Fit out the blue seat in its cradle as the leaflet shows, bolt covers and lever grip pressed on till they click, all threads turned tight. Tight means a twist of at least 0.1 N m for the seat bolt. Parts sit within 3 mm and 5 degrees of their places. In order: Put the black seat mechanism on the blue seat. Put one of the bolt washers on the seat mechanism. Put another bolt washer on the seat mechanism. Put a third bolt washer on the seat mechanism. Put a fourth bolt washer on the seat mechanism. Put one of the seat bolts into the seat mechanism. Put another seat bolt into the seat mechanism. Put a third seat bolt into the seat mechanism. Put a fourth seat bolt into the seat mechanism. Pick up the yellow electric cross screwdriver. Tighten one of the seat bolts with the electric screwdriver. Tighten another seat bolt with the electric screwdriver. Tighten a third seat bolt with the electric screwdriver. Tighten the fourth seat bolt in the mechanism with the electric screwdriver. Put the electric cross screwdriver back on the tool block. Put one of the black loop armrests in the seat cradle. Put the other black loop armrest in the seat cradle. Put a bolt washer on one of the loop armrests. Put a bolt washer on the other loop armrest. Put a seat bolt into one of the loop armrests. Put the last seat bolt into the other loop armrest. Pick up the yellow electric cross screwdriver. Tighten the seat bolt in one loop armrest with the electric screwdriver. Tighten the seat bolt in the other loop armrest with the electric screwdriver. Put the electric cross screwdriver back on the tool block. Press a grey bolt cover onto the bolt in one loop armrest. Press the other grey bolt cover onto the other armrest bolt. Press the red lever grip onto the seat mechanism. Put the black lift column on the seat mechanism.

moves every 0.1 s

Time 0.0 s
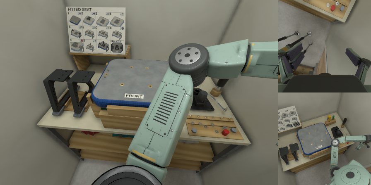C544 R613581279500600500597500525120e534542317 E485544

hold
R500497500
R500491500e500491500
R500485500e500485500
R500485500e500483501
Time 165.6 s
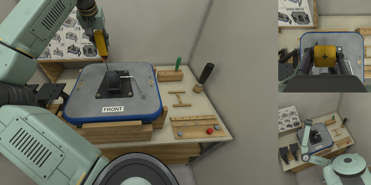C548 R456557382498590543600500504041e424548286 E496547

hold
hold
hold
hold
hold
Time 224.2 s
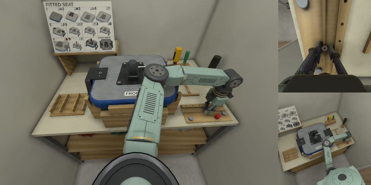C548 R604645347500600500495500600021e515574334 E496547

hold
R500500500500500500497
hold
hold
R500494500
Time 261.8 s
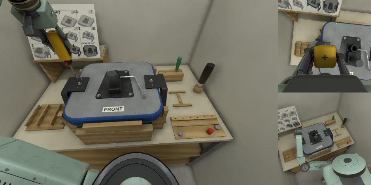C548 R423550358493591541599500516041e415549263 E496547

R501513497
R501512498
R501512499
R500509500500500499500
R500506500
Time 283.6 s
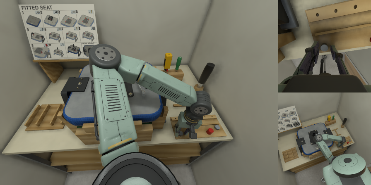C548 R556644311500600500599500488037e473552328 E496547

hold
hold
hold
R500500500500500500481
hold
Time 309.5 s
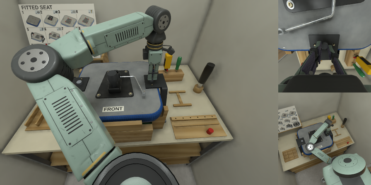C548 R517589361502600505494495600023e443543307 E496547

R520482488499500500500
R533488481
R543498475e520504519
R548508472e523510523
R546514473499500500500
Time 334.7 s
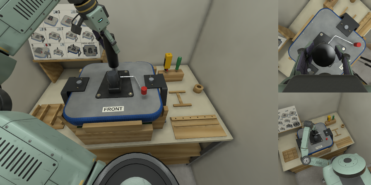C548 R470554365527593525569500428069e423540276 E496547

R495481495
R492472493
R490466491
R490464490
R490464490
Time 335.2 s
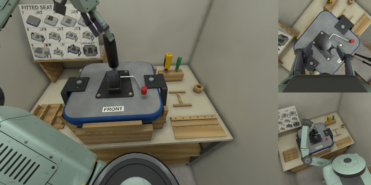C548 R467540361527593525569500428075e426534275 E496547

R491468491
R493476494
R496485496
R499493498
hold
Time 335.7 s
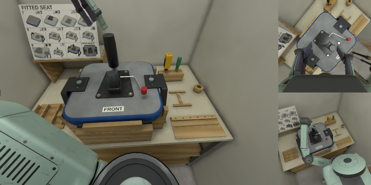C548 R464529358527593525569500428075e429529274 E496547

R500500500
hold
hold
hold
hold
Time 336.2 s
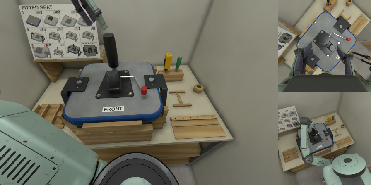C548 R464530358526593525569500428075e429529274 E496547

hold
hold
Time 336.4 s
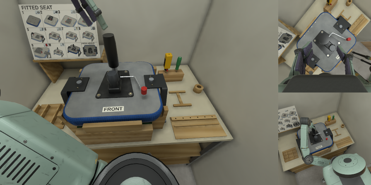C548 R464530358526593525569500428075e429529274 E496547

hold
hold
hold
hold
hold
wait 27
done
